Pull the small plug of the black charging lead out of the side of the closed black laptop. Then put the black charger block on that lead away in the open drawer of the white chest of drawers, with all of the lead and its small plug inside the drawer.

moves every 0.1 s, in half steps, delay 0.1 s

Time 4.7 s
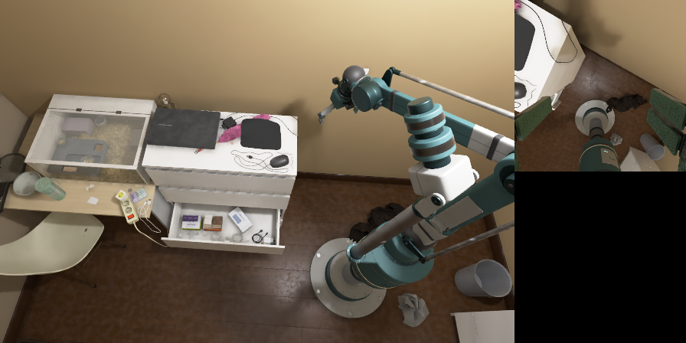C564 R604804474505599512591491540164e679673338

hold
R498500500500502500500
R494500501500506502497
R490500501498512504500
R484498504497518508495
R478498504497526512500
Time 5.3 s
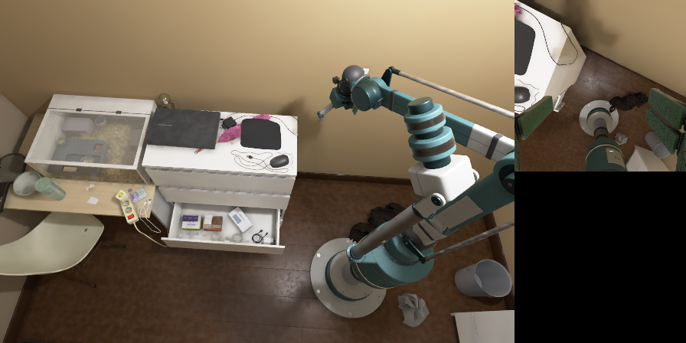C564 R602804474503599511594493533159e679673338

R472498505497534514496
R464498506498542516500
R458498506496550521495
R454498507494558523500
R449498509495564527495
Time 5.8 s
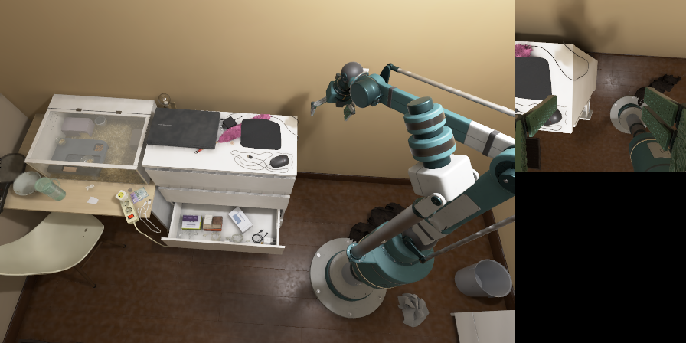C564 R592803475492599509599509493150e677673341

R445498510495566529500
R445496508495568529495
R443496510495568529500
R445496510495566529496
R445496510491566529500
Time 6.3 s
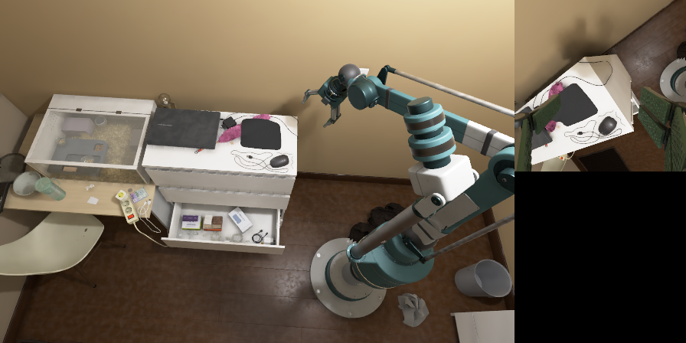C564 R577803478475596514569528434137e677673342

R445498510489568529495
R445500510487566528500
R445500508485564528496
R445502510481566528500
R448502507479564528496
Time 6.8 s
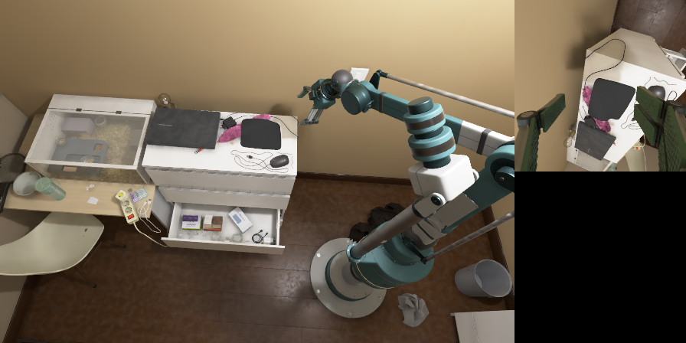C564 R560803481463590523499524403127e674673344

R446502508475562531500
R446504508473562531496
R449506509471560531500
R448506507469558531496
R451504509467556532500
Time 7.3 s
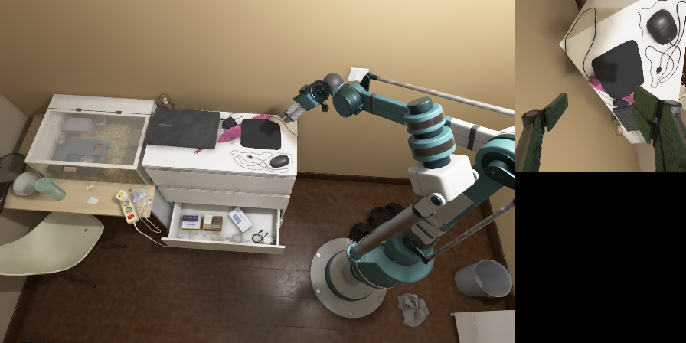C564 R547804483454585525445495417115e671673348

R448506507465554534496
R450506507466554536500
R450508507465554534496
R450508507465554534500
R449508509465556534496
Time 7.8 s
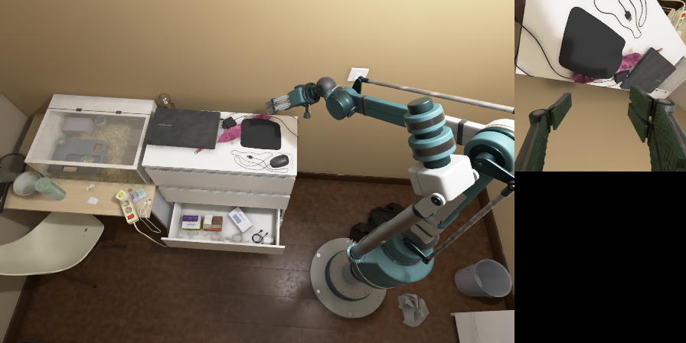C564 R533806485442577526420452465107e665675355

R447508510463554532500
R445510508461552532497
R443512508459552532500
R441516510457552531497
R437518511457550531500
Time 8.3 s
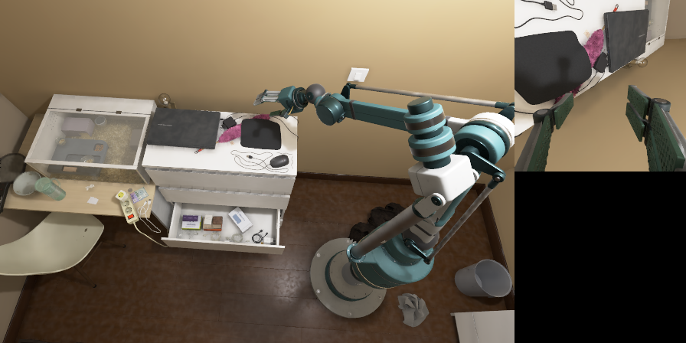C564 R517809488435569531437428529097e658677361

R433520511455548531496
R431522511453546531500
R429522511453544531500
R427522512451544531500
R427526512449542531495
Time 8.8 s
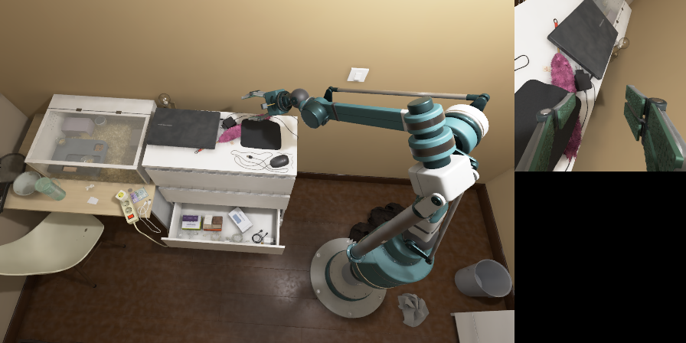C564 R498814491430564532483442580093e646681371

R429524509453538529500
R433522511457534527500
R443520510460532524500
R451518509466528522500
R460514504474522517500
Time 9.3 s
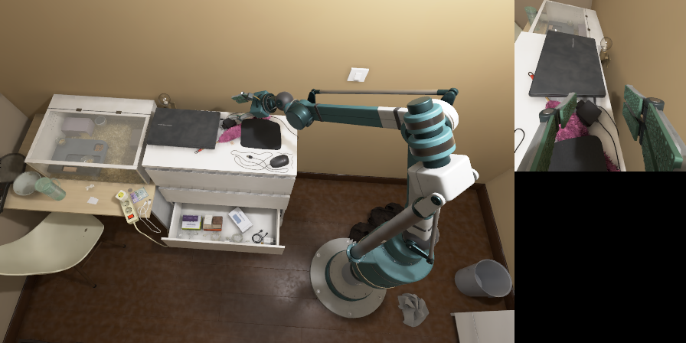C564 R480821494425559531525482595088e633688381

R468512503481516512497
R478508502487510509500
R488504503491508507500
R494502503
hold
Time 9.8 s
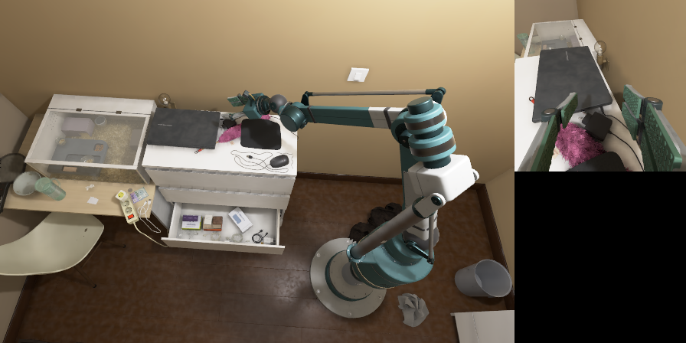C564 R473823495424556532538500592085e627691384

R500500500500500500500
hold
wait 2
R498502502498500496497
R496504504497500492491
R495510509494498485500
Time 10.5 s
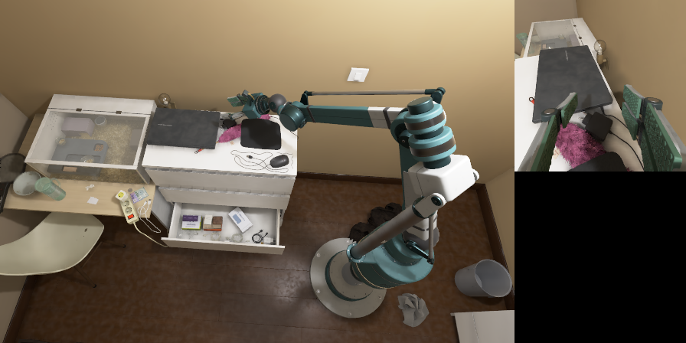C564 R473823495425558531538500592085e627692384

R493516511492498477482
R492520517489500471500
R492520517487500467491
R492522519486500465500
R490522517486498465491
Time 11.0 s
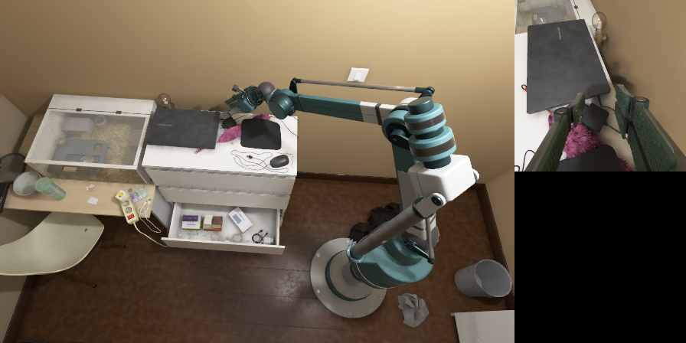C564 R471828499441578524537500593058e622695388

R490522517489498467500
R492522519489500467491
R490522519486500465500
R490522519486498465491
R490524519489498467500
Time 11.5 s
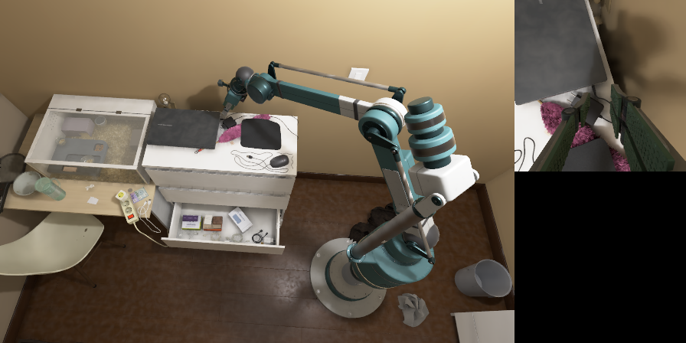C564 R469834504470595511536500593035e608707397

R492522519489500467493
R492520515489500469500
R491516513491498475500
R495512509494498483500
R497508506497500490500
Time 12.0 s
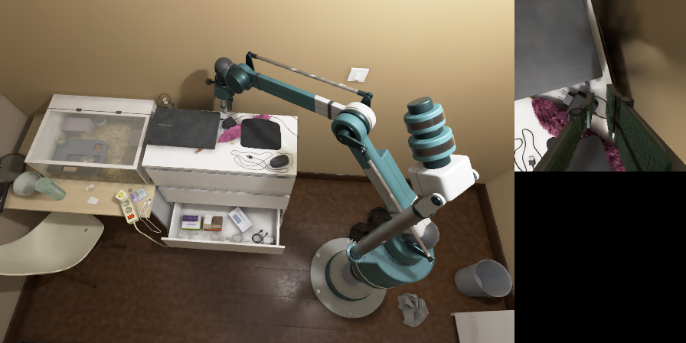C564 R466839509497600501535500594022e592727408

R498504502500500496500
R500500500500500498497
R500500500500500500497
hold
R500500500500500500497
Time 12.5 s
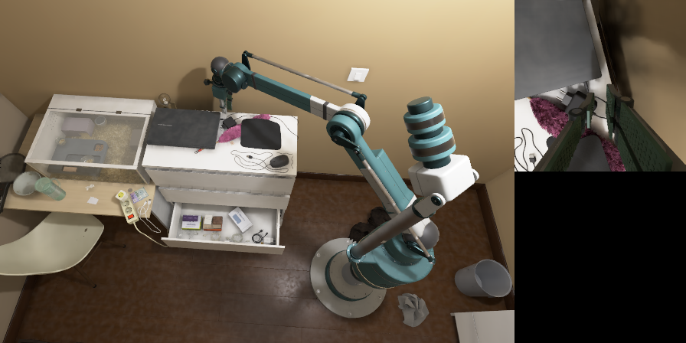C564 R466840509500600500535500594022e589731410

R500500500
hold
hold
hold
R500510500
R498524500
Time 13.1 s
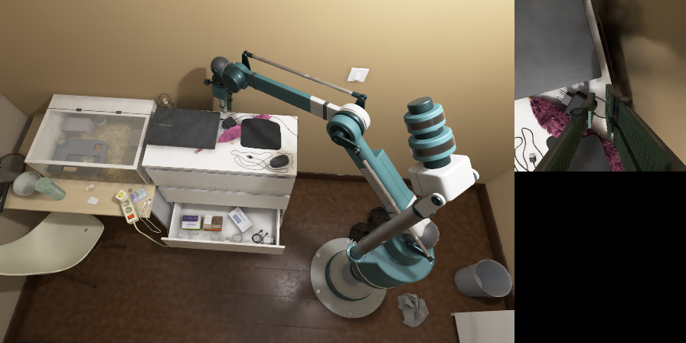C564 R466840509500600500535500594019e589731410

R496538498
R495544494
R496532484
R497512474
R499502470
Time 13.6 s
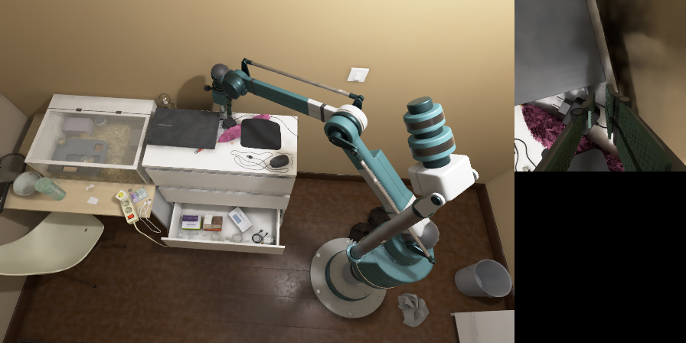C564 R465849507500600500535500594019e587733410

R497502472500500500500
R498508478
R497516488
R496516496
R494512499
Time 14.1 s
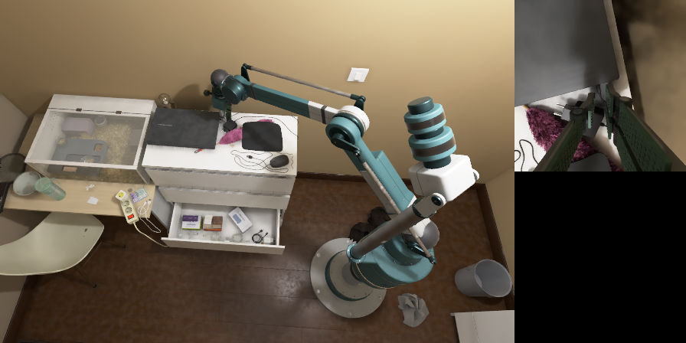C564 R465851502500600500535500594019e587731407

hold
R498504500
R498502500500500502481
hold
hold
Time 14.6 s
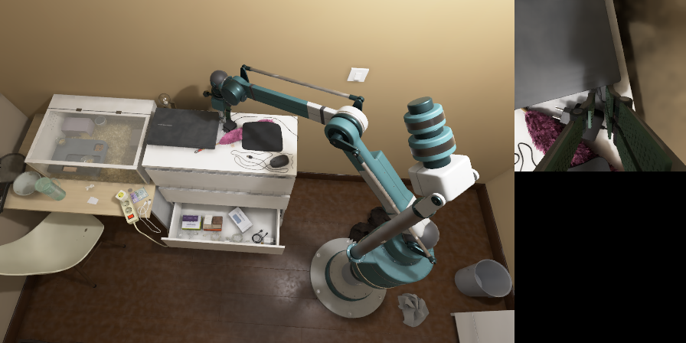C564 R464852501500600500535500594019e587732407

hold
hold
hold
hold
hold
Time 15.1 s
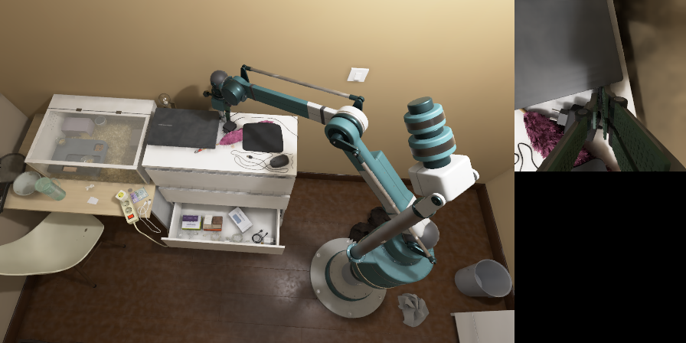C564 R464852501500600500534500594006e587731408

hold
hold
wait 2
R500500502498488496500
R503498506497472494500
R503498510497466494500
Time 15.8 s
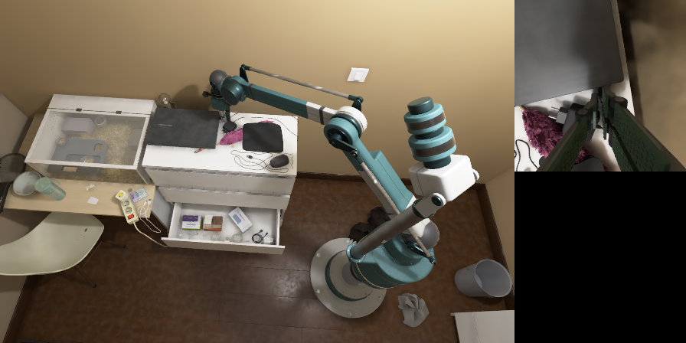C564 R464852502502600499528500596006e586732408

R503498510499468494500
R503500510502468496500
R503500510502468500500
R503500512502468500500
R503500512502466500500
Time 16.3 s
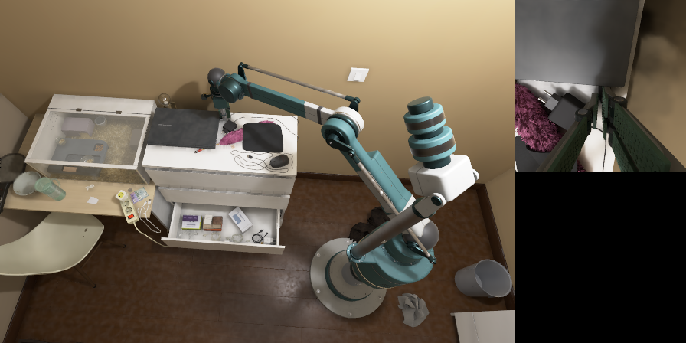C564 R465852505505600500493500600006e585735410

R503502512500466500500
R503500512500470500500
R505500510502480498500
R507500505502492500500
R509500505500498500500
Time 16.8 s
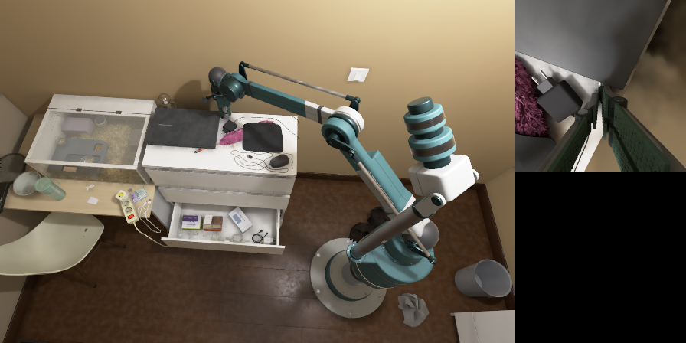C564 R466852507505600502470500596006e585736410

R508500503
hold
R502500500
hold
hold
R500488500
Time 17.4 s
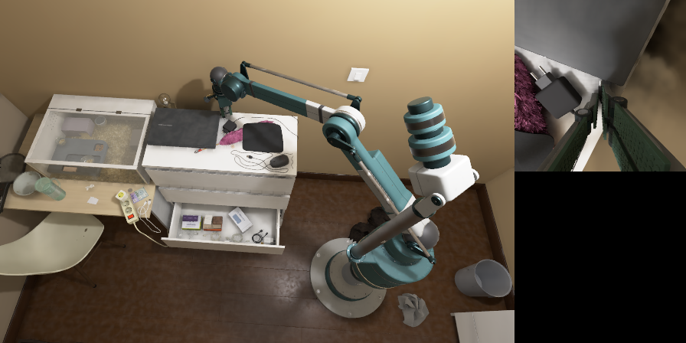C564 R467852508505600501470500595006e586735410

R500474500
R500454498
R498440496500500504500
R493428489497500512500
R488422479494500521500
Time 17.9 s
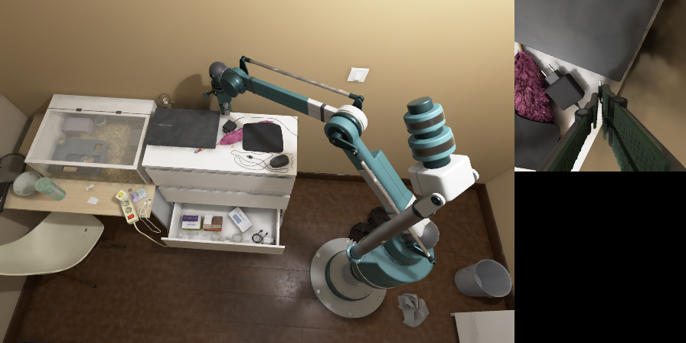C564 R467843507504600501470500595006e587732409

R483414470491500529500
R480408464490500535500
R480406462488502539500
R478406462488502539500
R478406460488500539500
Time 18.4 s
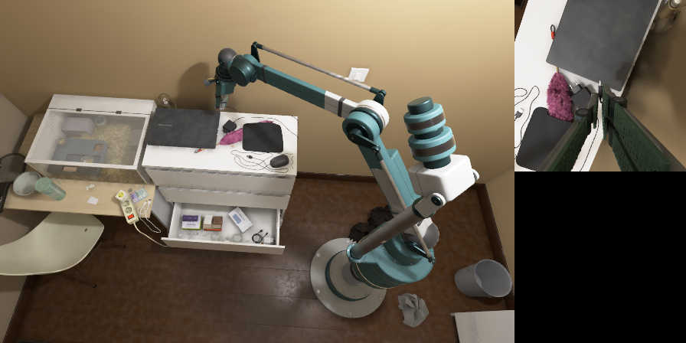C564 R462819499479598494471500596006e600715402

R476406458486500540500
R475406454486500542500
R473408449486498540500
R471414439486498538500
R467424431488496535500
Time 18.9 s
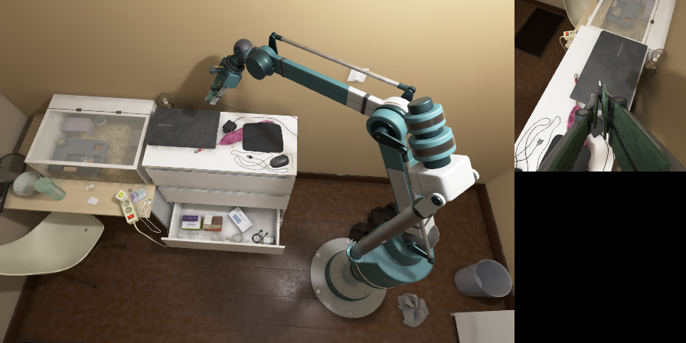C564 R455793486448584484470500596006e614701394

R463434419489494533500
R461444412489494529500
R462458407490492523500
R460470402490490519500
R457484400492488515500
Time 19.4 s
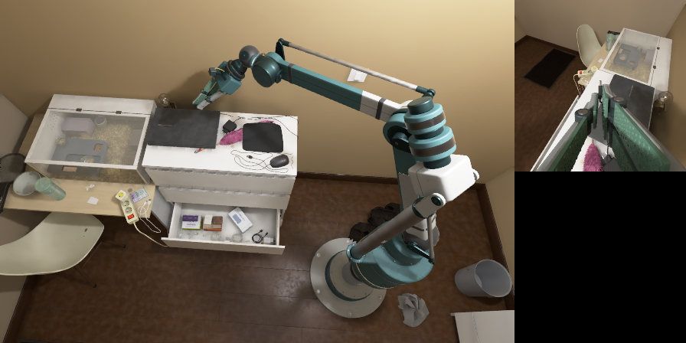C564 R446776464429566475466500594006e622693383

R461494397495488511500
R461502395497488506500
R461506397496488504500
R459510400496488504500
R461510397496488504500
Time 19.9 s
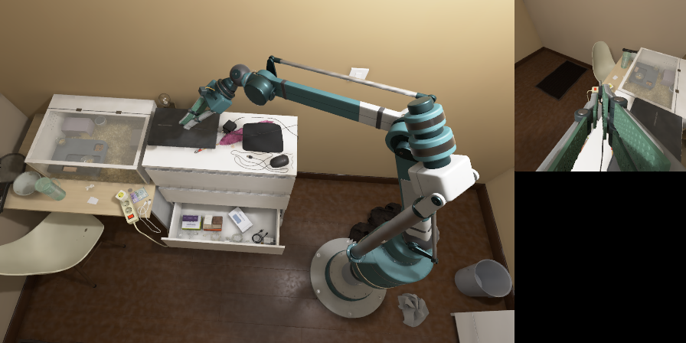C564 R434774436427559465457500590006e620691376

R461510397498488502500
R464508401498488502500
R467508411498488502500
R472508424498490502500
R480506448498492502500
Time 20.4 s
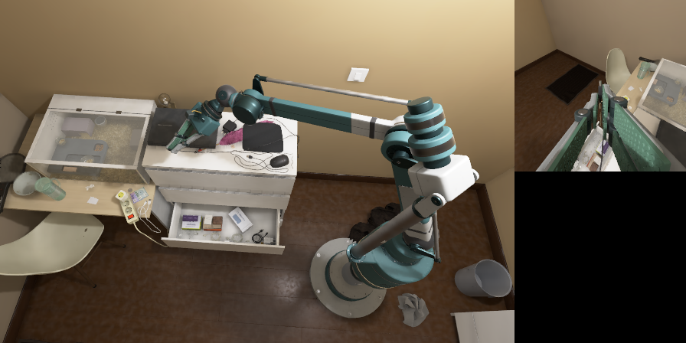C564 R424776409429556457448500585006e615692369

R489504467
R495500488
R498500496
R500500500498498500500
hold
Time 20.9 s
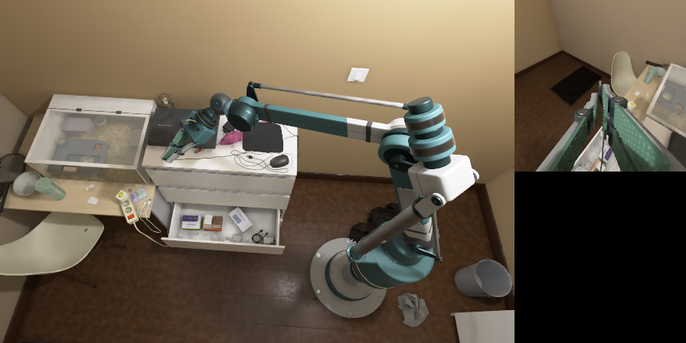C564 R421777401430555454445500584006e613693368

hold
hold
hold
hold
hold
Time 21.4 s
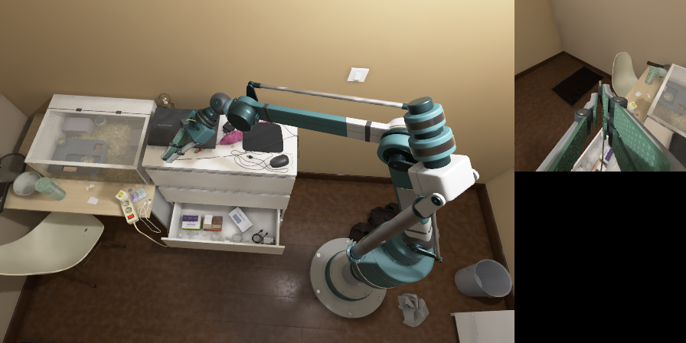C564 R421777400431555453444500583006e613693368

hold
hold
hold
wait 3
R500512500500504500500
R500526500500508500500
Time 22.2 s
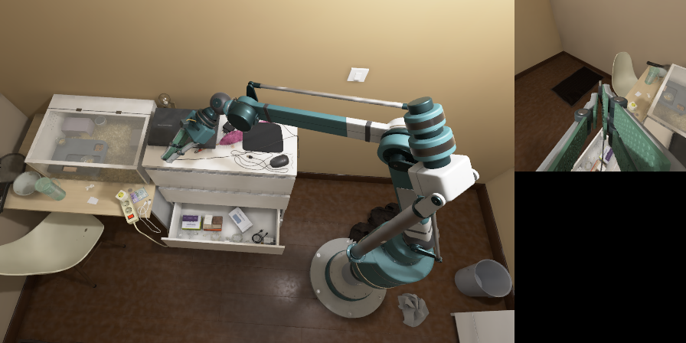C564 R421778401430555454445500583006e613693368

R498548500500512500500
R498568502502518500500
R498588500502522500500
R498600500502526498500
R496608502504526496500
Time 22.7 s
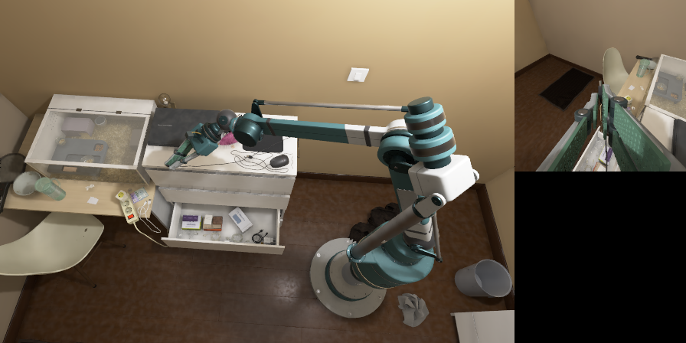C564 R420796401423553465458500591006e612693367

R498606502503526494500
R500606502503526494500
R498606500504524496500
R500606500504522496500
R500606498503520494500
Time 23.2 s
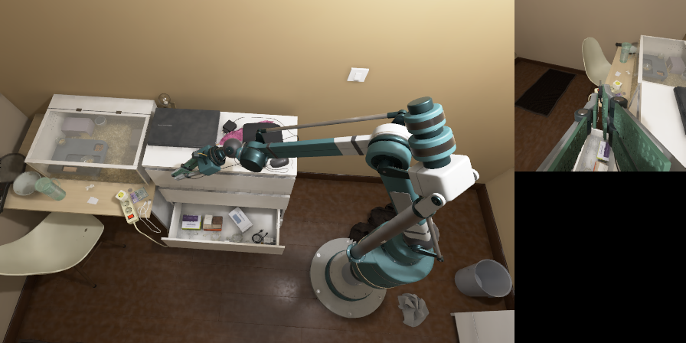C564 R420826401417553484481500598006e605697366

R500606500505518493500
R502606500506514495500
R502606498506512495500
R502606498506512495500
R502606500505510493500
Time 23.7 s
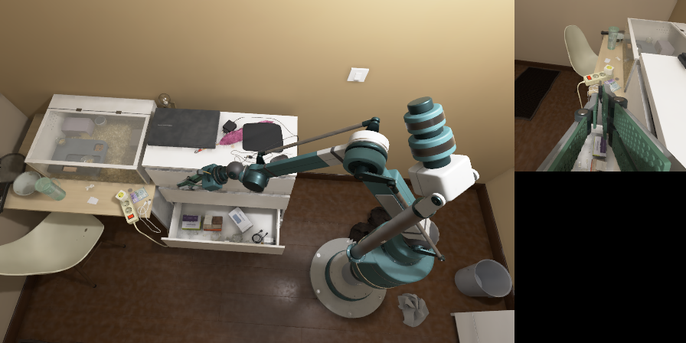C564 R420856401415553498495496600006e590707367

R502606500503508494500
R504606500504508496500
R504606500504508496500
R504606500502506496500
R504606500
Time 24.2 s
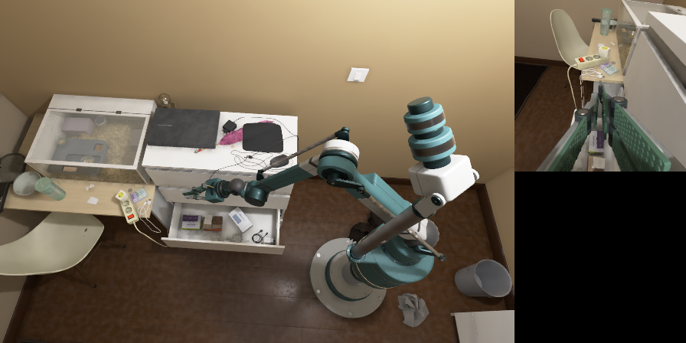C564 R421886401415552506503493600006e573724369

R504606502500502496500
R506606501
R508606501499502494500
R510606501
R518604500499500490500
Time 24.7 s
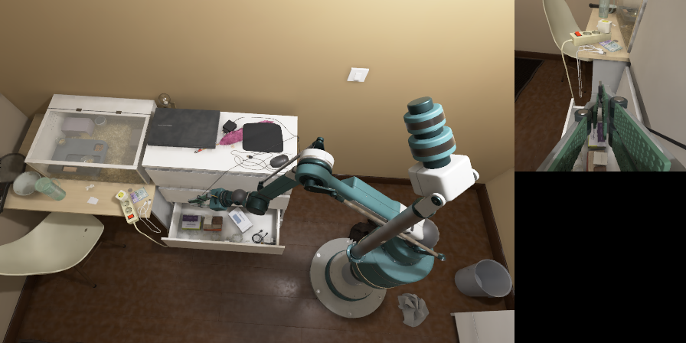C564 R422915401415552508505493600006e558746373

R526602499498498484500
R538598498500496478500
R548594499501496472500
R560586498500496466500
R568580495500496460500
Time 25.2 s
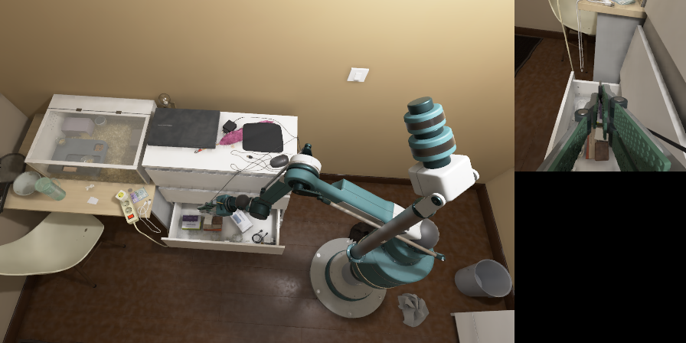C564 R433943401423564507502492600006e551762376

R572568495500494458500
R572562495500494458500
R574558496500494458500
R572556495502494458500
R564548495502494462500
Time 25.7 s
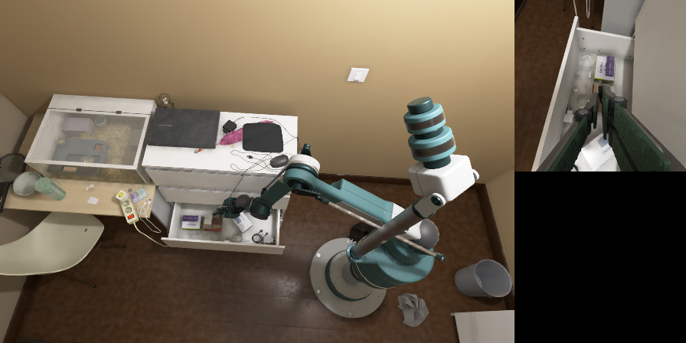C564 R453962399449586504494492599006e550765378

R554542496500494466500
R538528498499496476500
R522516498500498484500
R512506499
hold
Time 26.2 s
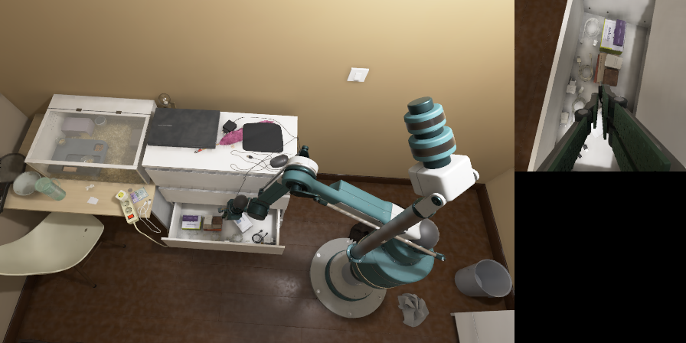C564 R464971399469595503488493599006e549767377

hold
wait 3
R500500500500500500529
hold
hold
hold
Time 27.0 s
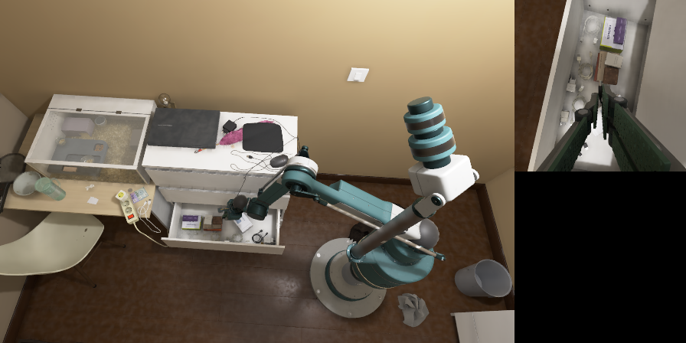C564 R464971399469595503488493599006e549767377

hold
hold
R500498500
R498490496500500502500
R497476494500500504505
